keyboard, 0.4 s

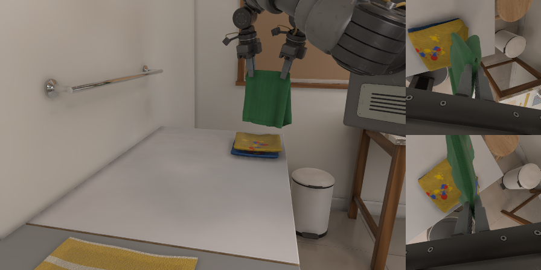R 299 98 1107, -12 93 34, 55 -22 80, 7. L 192 98 1180, 20 96 18, 55 -26 79, 8. Camera 384, 0 29 96, 100 -1 0

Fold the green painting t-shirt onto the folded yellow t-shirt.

R> d2 w46 i4 q9 l2 x2 L> a6 w30 i4 q8 l2 x3
